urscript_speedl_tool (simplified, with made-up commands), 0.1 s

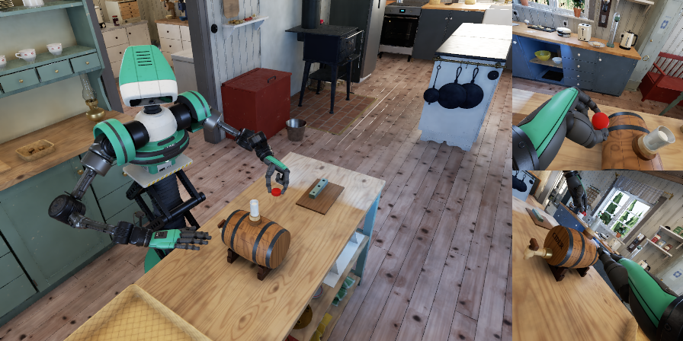R -271 857 803, 48 88 4, 88 -48 6, 28, tips 55 104 74, 27 141 100, 5 153 102, -18 145 97, -40 123 85. L 50 751 996, -15 70 -70, -98 0 21, 20, tips 16 -22 124, 15 -68 125, 7 -45 63, -10 -43 56, -22 -42 51. Base. Camera 1809, -2 55 83, 100 4 0

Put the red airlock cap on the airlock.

right: speedl(in_tool([0.000, 0.000, 0.000, 0.00, 0.00, 0.00]), a=5)
right: rq_move(180)
right: set_thumb([0.000, 0.000, 0.000])
right: set_index([0.000, 0.000, 0.000])
right: set_middle([0.000, 0.000, 0.000])
right: set_ring([0.000, 0.000, 0.000])
right: set_little([0.000, 0.000, 0.000])
left: speedl(in_tool([0.199, 0.101, 0.027, 0.13, 0.00, -0.14]), a=5)
left: rq_move(242)
left: set_thumb([0.000, 0.000, 0.000])
left: set_index([0.000, 0.000, 0.000])
left: set_middle([0.000, 0.000, 0.000])
left: set_ring([0.000, 0.000, 0.000])
left: set_little([0.000, 0.000, 0.000])
set_base([0.000, 0.000, 0.00])
